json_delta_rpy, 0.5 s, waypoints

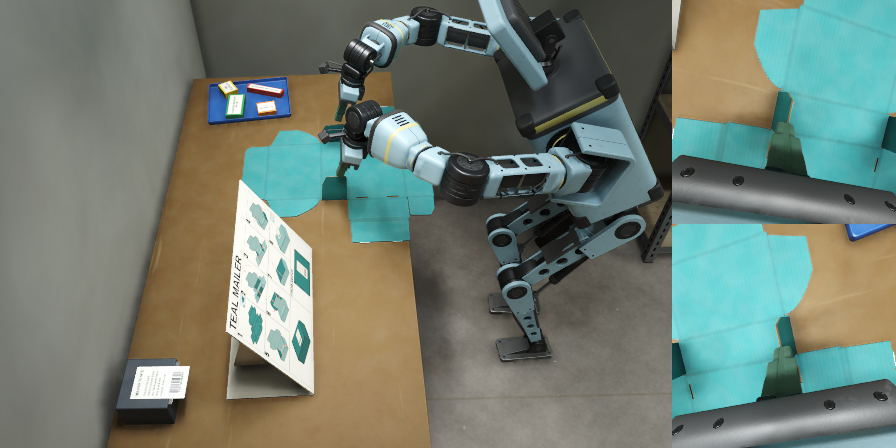R 659 -120 104, 31 6 -95, 0 -100 -7, 0. L 660 117 103, 30 -9 -95, -2 -100 8, 0. Base. Camera 658 1433 1323, 1 -68 -74, -100 2 -4

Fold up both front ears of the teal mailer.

{"right": {"position": {"x": -102.3, "y": -87.1, "z": -17.7}, "rotation": {"roll": 10.1, "pitch": 10.4, "yaw": 3.0}, "grip": 0.56}, "left": {"position": {"x": -98.1, "y": 90.8, "z": -16.1}, "rotation": {"roll": -9.5, "pitch": 10.6, "yaw": -2.7}, "grip": 0.49}, "base": {"forward": 0.3, "left": 0.1, "turn_left": 0.0}}
